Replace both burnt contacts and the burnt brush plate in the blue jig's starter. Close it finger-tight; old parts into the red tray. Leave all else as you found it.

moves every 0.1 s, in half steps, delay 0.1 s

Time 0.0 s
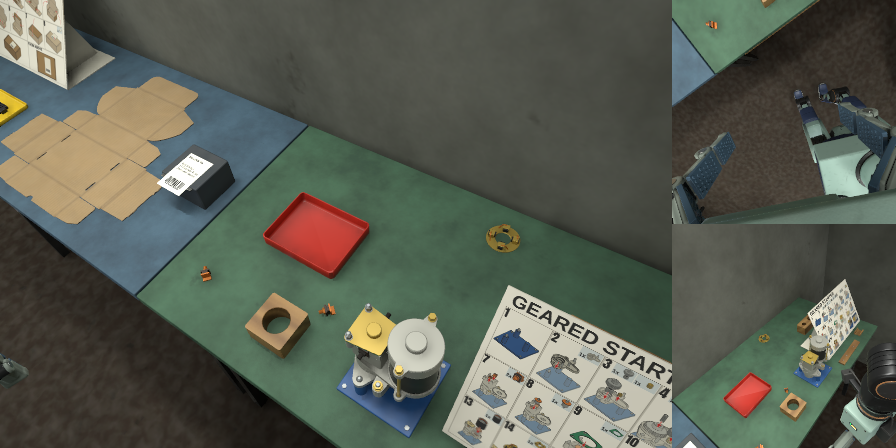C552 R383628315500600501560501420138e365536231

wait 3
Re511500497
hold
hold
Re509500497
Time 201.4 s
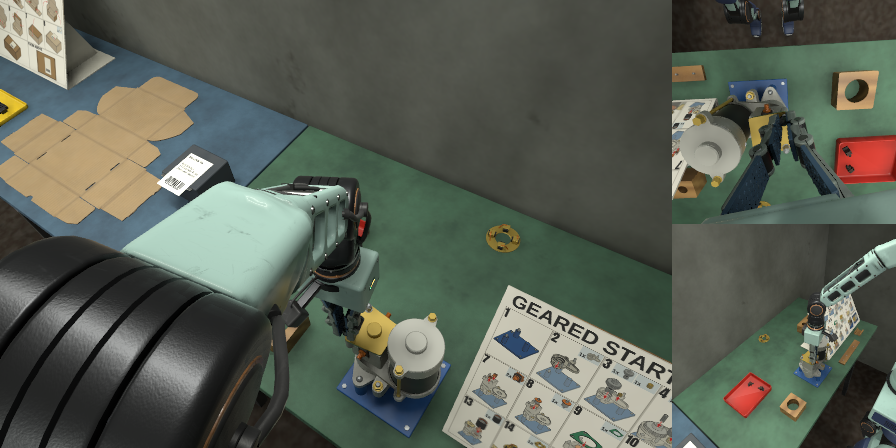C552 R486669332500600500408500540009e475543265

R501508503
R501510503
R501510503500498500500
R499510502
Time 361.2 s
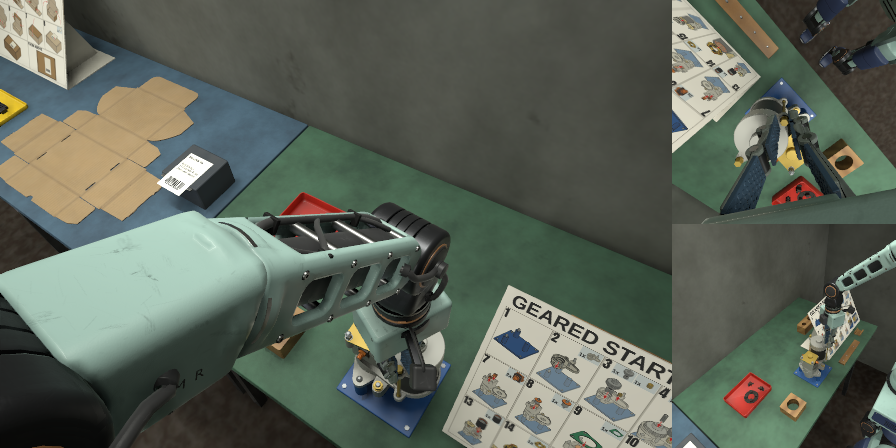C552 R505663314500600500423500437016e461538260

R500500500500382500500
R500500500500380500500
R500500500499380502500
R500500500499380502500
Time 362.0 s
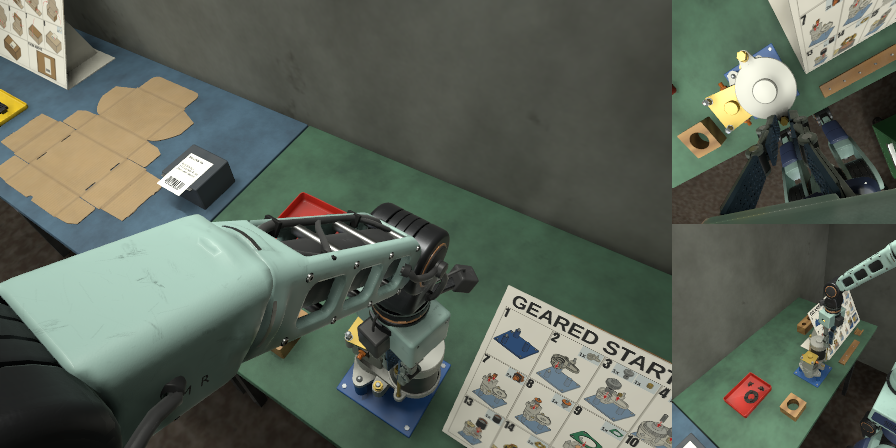C552 R505663314500600501578500438016e462539259

R500500500500380500500
R500500500500380500500
R500500500500380500500
R500500500500380500500
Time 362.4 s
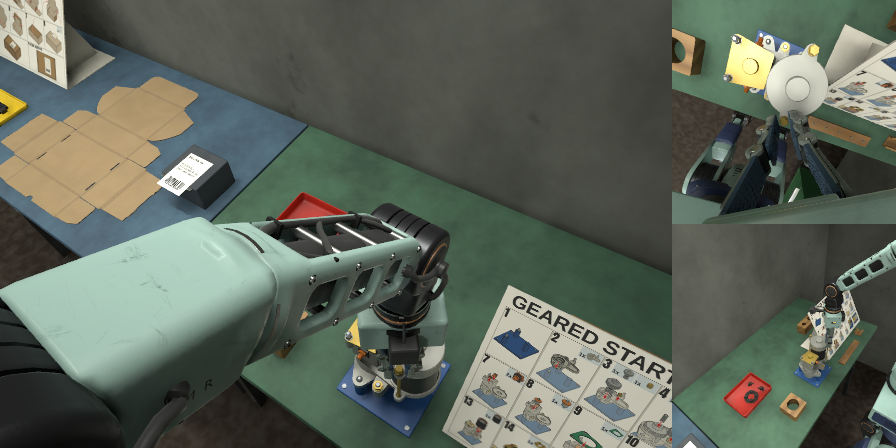C552 R505663314500600500599500512016e463539259

R500500500500382500500
R500500500499382502500e511502493
R500500500499384502500
R502500501502390501500
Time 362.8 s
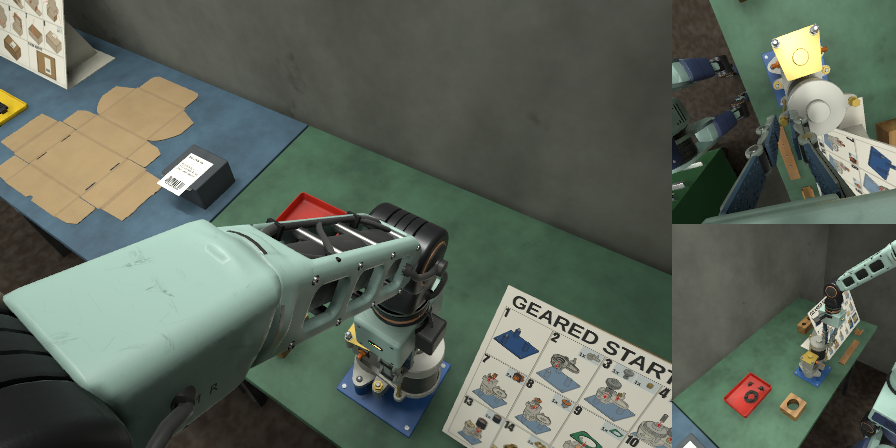C552 R505663314500600500552500585016e464539258

R500500500502402501490
R498500499500442500500
R500500500500480500500
hold
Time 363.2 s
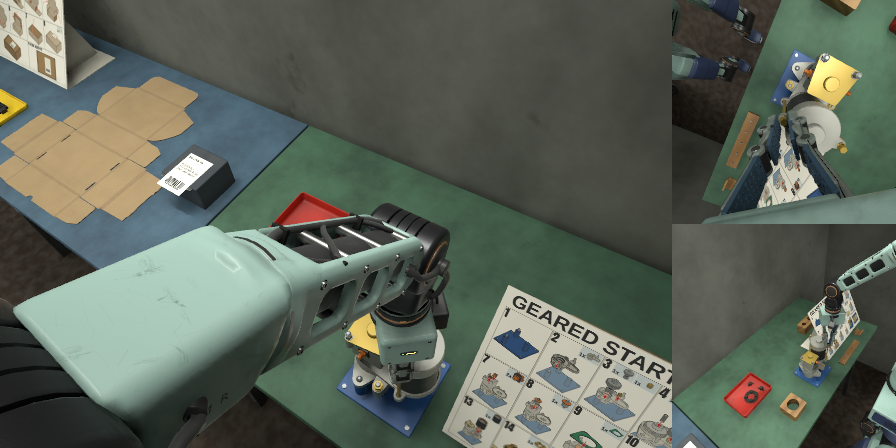C552 R505663314500600500487500599010e465539257

R500500500500508500500
R500500500500544500500
R500500500500582500500
R500500500500604500500
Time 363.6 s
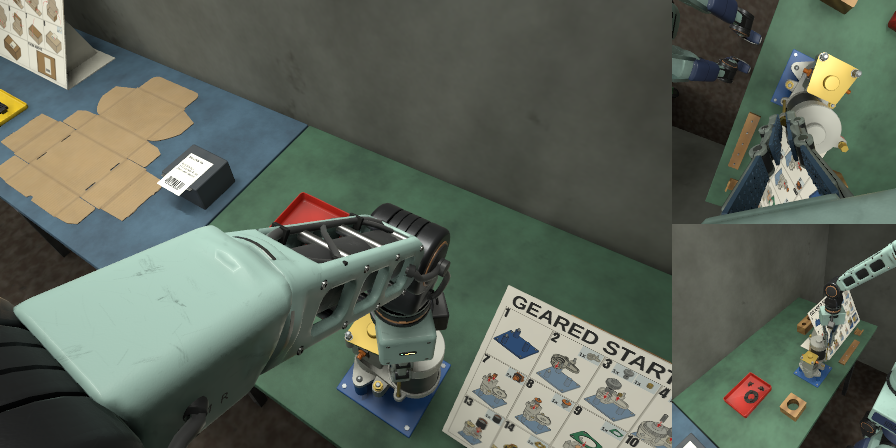C552 R505663314500600500509500600009e464539257

R500500500498612499500
R500500500498620499500
R500500500500618500500
R500500500500618500500
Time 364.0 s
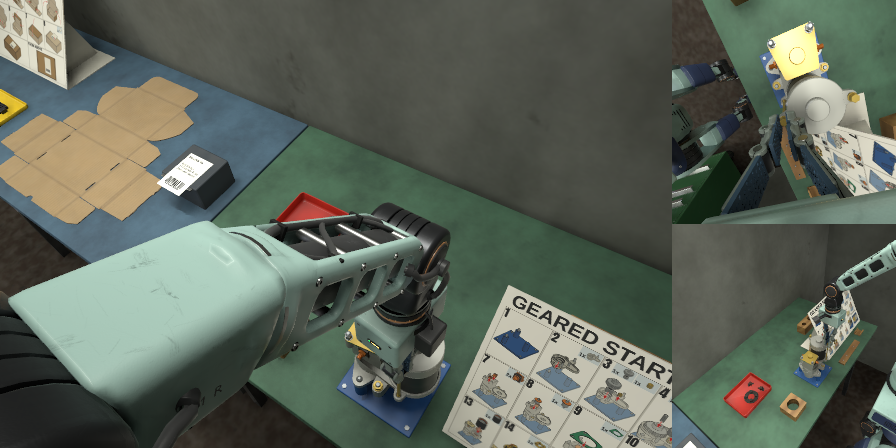C552 R505663314500600500574500567009e464539258

R500500500498618499500
R500502500498620499500
R500502500500618500500
R500502500500618500500
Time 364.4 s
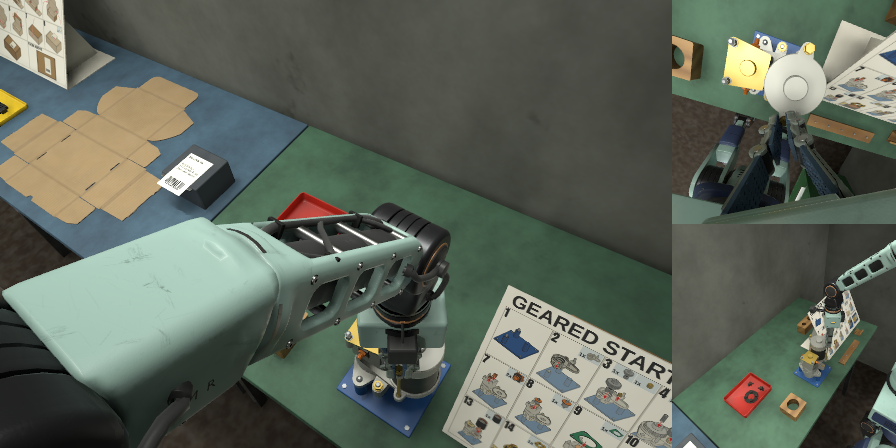C552 R505663314500600500596500474009e462539259

R500502500498620499500
R500502500498620499500
R500502500500618500500
R500502500500620500500
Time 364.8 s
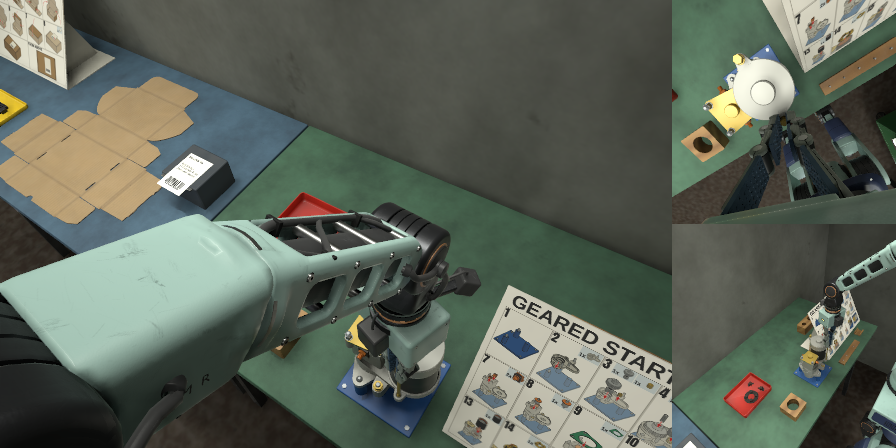C552 R505663314500600500539500408009e462539260

R500502500498620499500
R500502500498618499500
R500502500500618500500
R500502500501620498500
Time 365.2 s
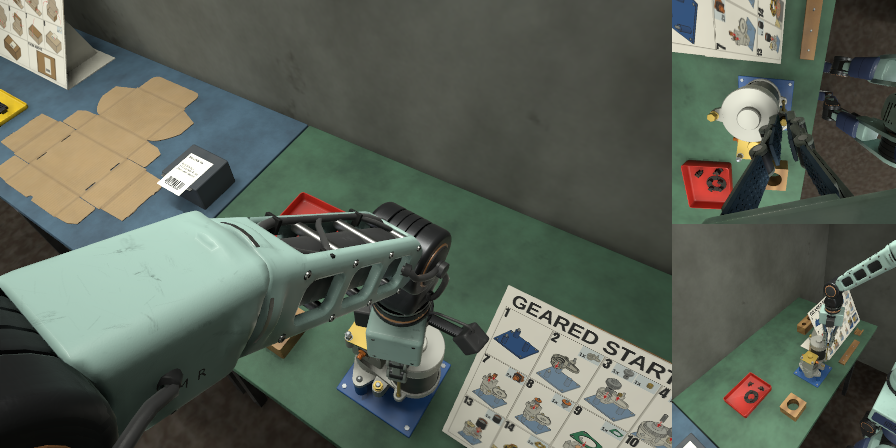C552 R505663314500600500453500412009e461539261

R500502500499620497500
R500502500498620499500
R500502500500618500500
R500502500500612500500
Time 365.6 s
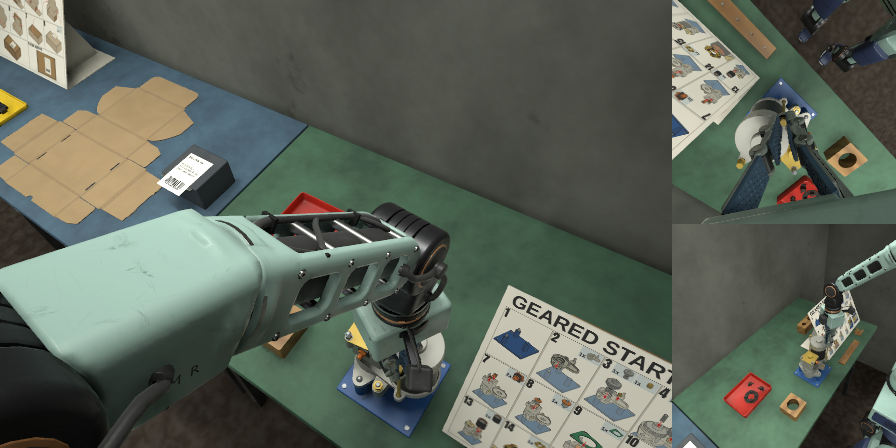C552 R505663314500600500404500471009e460539261

R500502500500596500500
R500502500500558500500
R500502500500520500500
hold
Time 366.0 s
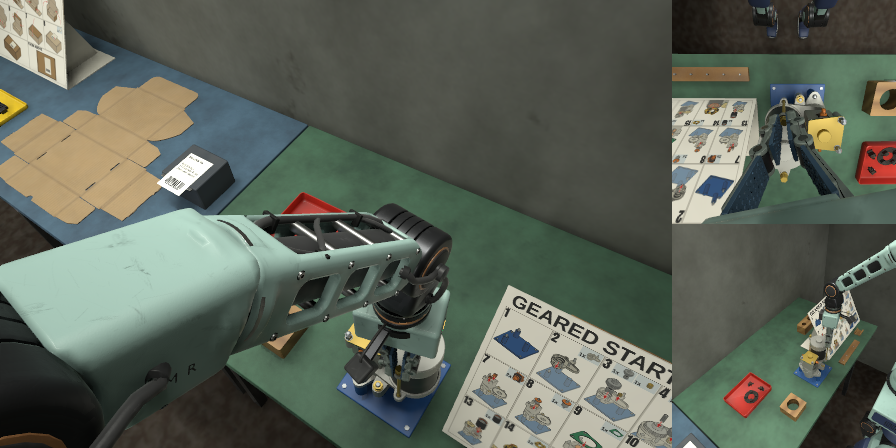C552 R505663314500600501408500538009e460539261

hold
R500502500500498500507
hold
hold
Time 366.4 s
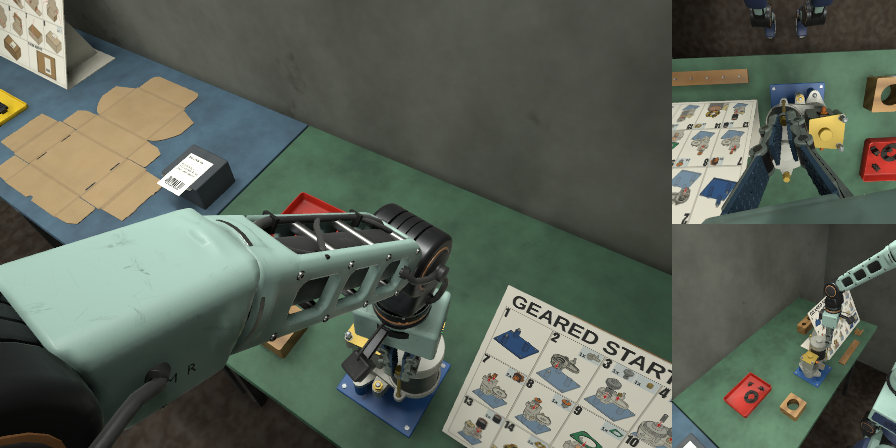C552 R505663313500600501408500539014e460539261

hold
R500498500500492500500
R500498500500458500500
R500500500500420500500
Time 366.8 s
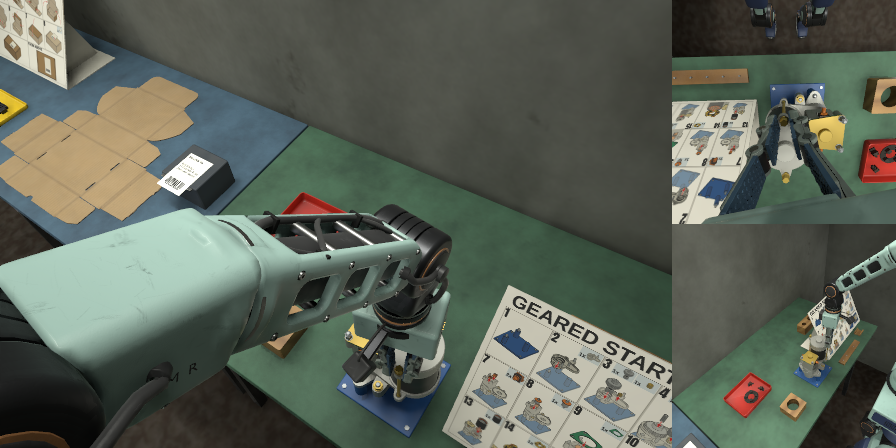C552 R505663314500600500405500532016e460539261

R500500500500396500500e508500494
R500500500500386500500
R502500501502382501500
R499500502502382501500
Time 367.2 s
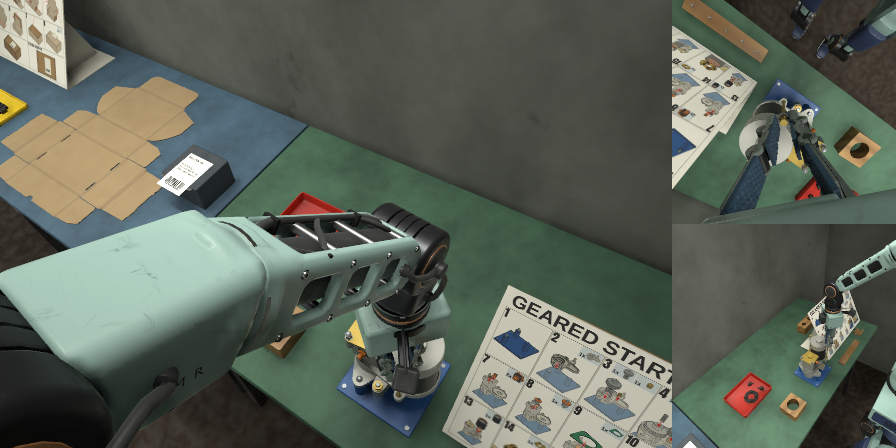C552 R505663313500600500411500455016e461539260

R500500500500382500500
R500500500500382500500
R500500500499382502500
R500500500499382502500
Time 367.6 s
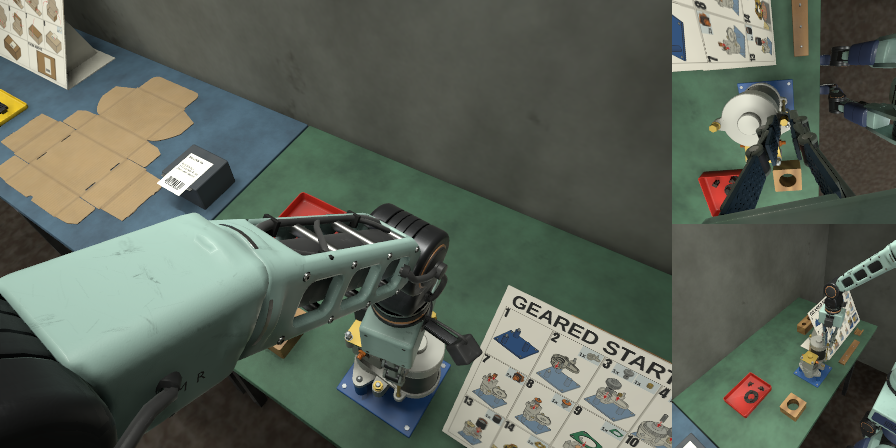C552 R505663314500600500479500402016e462539260

R500500500502382501500
R500500500502382501500
R500500500500380500500
R500500500500380500500
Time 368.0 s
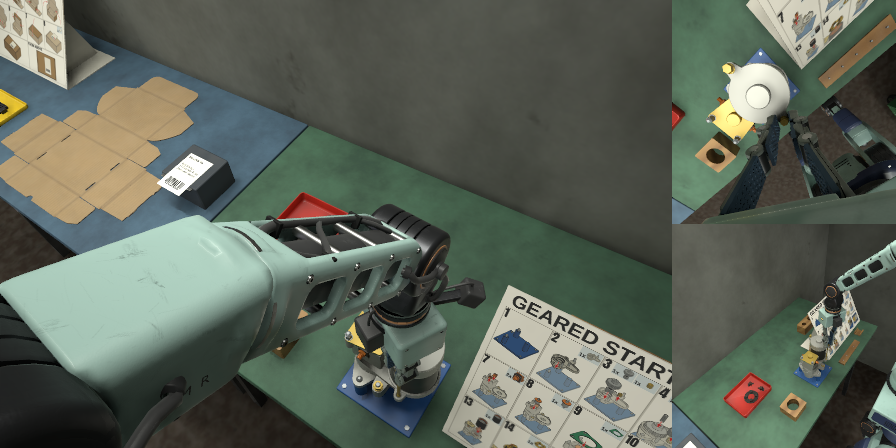C552 R505663314500600500563500422016e462539259

R500500500500380500500
R500500500500382500500
R500500500499380502500
R500500500499382502500
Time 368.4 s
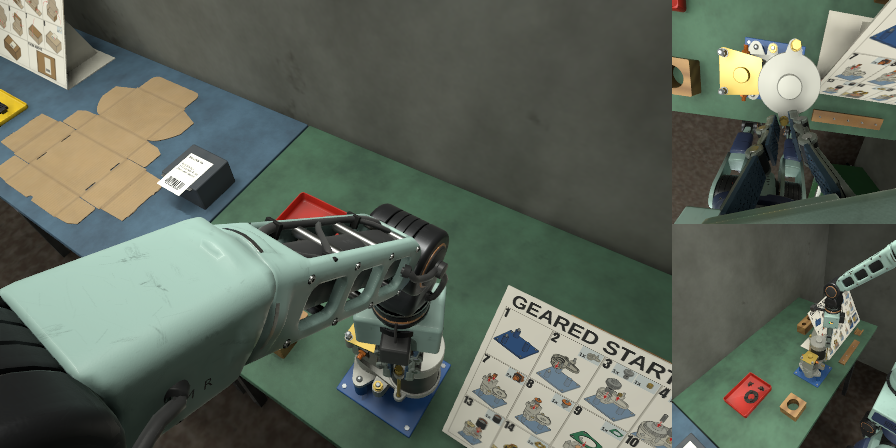C552 R505663314500600500600500501016e463539259

R500500500502380501500
R501500498502380501500
R500500500500382500500e511500493
R500502500500382500500
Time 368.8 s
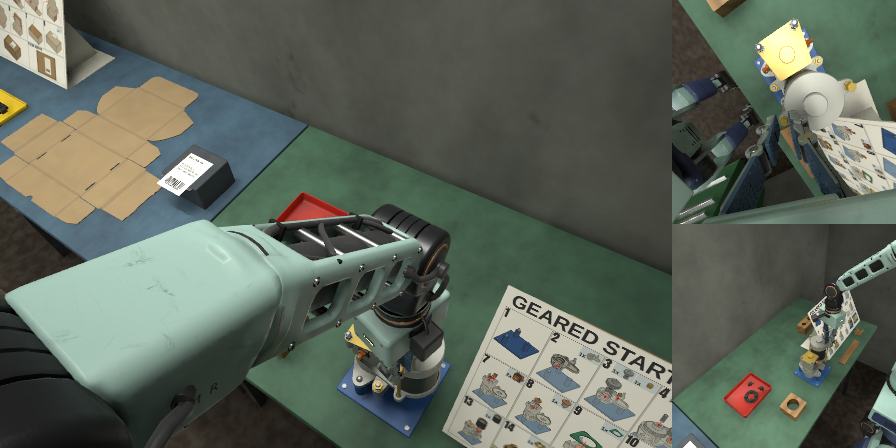C552 R505663313500600500562500579016e464539258

R500500500502390501500
R500500500502404501484
R500500500500440500500
R500500500500478500500
